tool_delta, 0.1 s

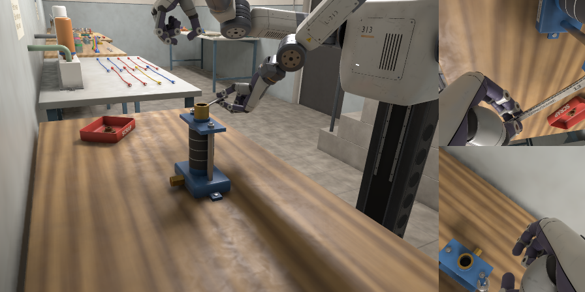R -76 66 736, 29 96 -5, -80 21 -56, 14, tips 17 26 107, 17 67 108, 6 43 74, -10 41 66, -22 39 59. L 10 213 859, -89 14 44, -16 -99 0, 0, tips 14 -39 123, 24 -51 125, 6 -52 125, -10 -43 56, -22 -42 50. Base. Camera 1136, 1 38 92, 100 -3 0

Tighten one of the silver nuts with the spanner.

R500500500500500500499t500500500i500500500m500500500r500500500l501500500 L504500500501500499500t505467482i494521489m499516491r500501500l500500500 B500500500
